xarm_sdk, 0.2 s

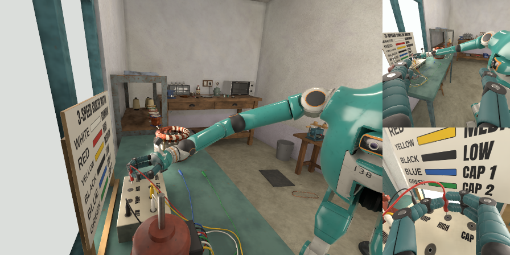R 736 -494 109, 99 7 -10, 6 -100 -5, 3, tips 0 -12 129, 12 7 131, -12 9 131. L 460 123 307, -15 -99 -7, -99 16 -3, 126, tips 0 75 145, 12 -74 147, -12 -74 147. Camera 885 -20 405, -61 -74 -29, -78 63 3
right.set_servo_cartesian([736.3, -494.3, 108.8, -155.0, -83.8, -21.2])
right.set_gripper_position(19)
right.move_thumb(0.0, -11.9, 129.3)
right.move_index(11.5, 6.8, 131.0)
right.move_middle(-11.5, 9.3, 131.0)
left.set_servo_cartesian([460.5, 122.8, 307.1, -156.8, -85.6, -122.2])
left.set_gripper_position(850)
left.move_thumb(0.0, 75.2, 145.4)
left.move_index(11.5, -74.1, 146.5)
left.move_middle(-11.5, -74.1, 146.5)

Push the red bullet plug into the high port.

right.set_servo_cartesian([742.0, -494.2, 99.0, -142.9, -82.8, -34.3])
right.set_gripper_position(0)
right.move_thumb(0.0, 0.6, 121.3)
right.move_index(11.5, -4.7, 124.0)
right.move_middle(-11.5, -2.2, 124.1)
left.set_servo_cartesian([459.7, 122.6, 307.6, -156.3, -85.7, -122.7])
